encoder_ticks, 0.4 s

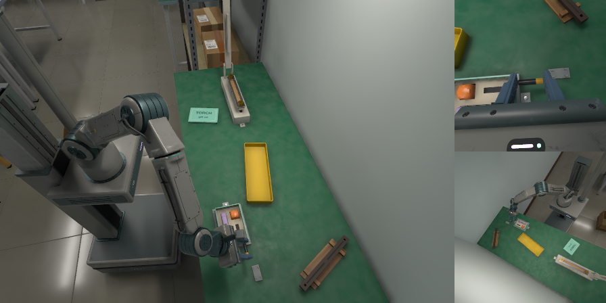R joints 19 48 -35 96 90 53 64, 595 -357 73, 65 9 -76, 15 -99 1, 43. Torso joints 495. Base. Camera 520 -583 888, 4 61 -79, 100 -6 0
2269,2597,1644,3144,3068,2651,2778,43,495,0,0,2048

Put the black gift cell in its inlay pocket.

2203,2510,1644,3317,3129,2607,2679,41,494,0,0,2048
